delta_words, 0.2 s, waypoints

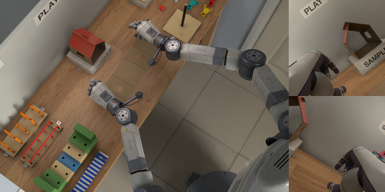R -34 1488 843, -51 74 45, -55 -68 49, 20, tips 15 23 124, 15 71 125, 6 43 74, -10 40 66, -21 39 60. L -194 1488 579, -48 75 47, 53 67 -52, 19, tips 15 -23 124, 15 -71 125, 6 -43 74, -10 -40 66, -21 -39 60. Base. Camera 1551, 1 94 34, 100 -1 0

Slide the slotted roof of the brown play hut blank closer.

R left 1 down 6 away 1 tipaway 0 open 1t500500500i500500500m500500500r500500500l500500500 L left 1 down 5 away 1 tipaway 0t500500500i500500500m500500500r500500500l500500500 B500500500
